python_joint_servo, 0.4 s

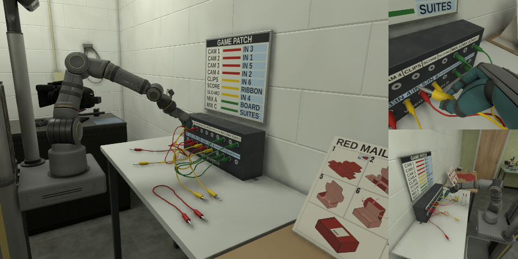R joints -64 24 -80 113 41 23 40, 554 -53 190, 48 39 -79, 44 -88 -17, 3, tips 14 29 105, 14 51 106, 5 38 53. Torso joints 534. Base. Camera -21 -1065 459, 50 83 -24, 86 -51 1
arm.servo_j([-1.113, 0.416, -1.400, 1.975, 0.720, 0.399, 0.698])
arm.gripper.move(0.003)
arm.move_thumb(0.014, 0.029, 0.105)
arm.move_index(0.014, 0.051, 0.106)
arm.move_middle(0.005, 0.038, 0.053)
torso.move(0.534)
base.move(0.000, 0.000, 0.000)

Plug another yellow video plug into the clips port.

arm.servo_j([-1.159, 0.920, -1.485, 1.857, 0.791, 0.523, 1.261])
arm.gripper.move(0.000)
arm.move_thumb(0.015, 0.039, 0.101)
arm.move_index(0.015, 0.039, 0.102)
